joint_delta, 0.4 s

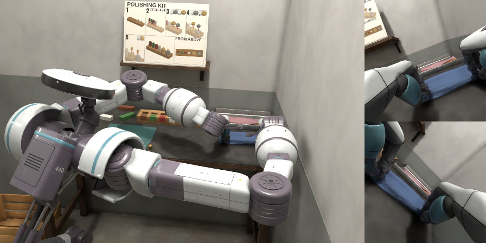R joints -27 96 72 105 87 -32 -6, 816 -489 841, 42 -1 -91, 81 45 37, 0, tips 22 51 154, 30 70 156, 5 63 156. L joints 144 -11 -97 91 47 -108 127, 739 -323 842, 43 -3 -90, -80 -47 -37, 0, tips 18 -49 153, 30 -58 153, 6 -68 153. Torso joints 167. Base. Camera -586 -866 1582, 78 46 -43, 52 -85 3

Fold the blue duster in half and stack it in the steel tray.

R503498501502501497499500t500503498i500497498m501503498 L501500502502501498500500t504499499i499494502m500495501 B500500500
